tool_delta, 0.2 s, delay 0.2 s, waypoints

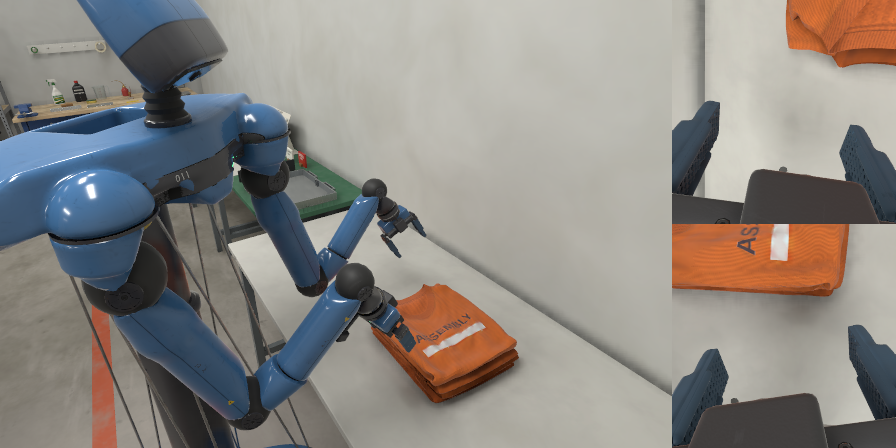R 95 660 717, 37 87 32, 65 1 -76, 94. L 202 679 1142, 50 86 6, -80 49 -35, 94. Base. Camera 902, -2 46 89, 100 5 0

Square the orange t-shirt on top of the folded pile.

R498496497500501498500 L484502495502500495500 B500500500
